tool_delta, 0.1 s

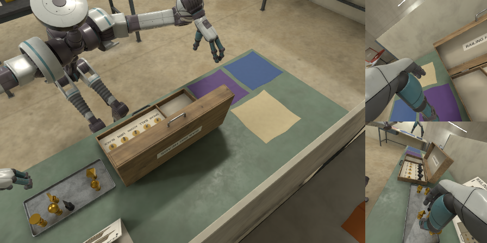R -662 855 371, -5 98 17, 97 1 23, 42, tips 21 27 153, 30 90 155, 6 89 155. L 90 748 998, 0 100 0, -74 0 67, 119, tips 22 14 152, 30 -130 154, 6 -130 154. Base. Camera 1056, -3 79 61, 100 4 0

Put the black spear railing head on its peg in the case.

R493515503501498489500t500500500i500500500 B500500500
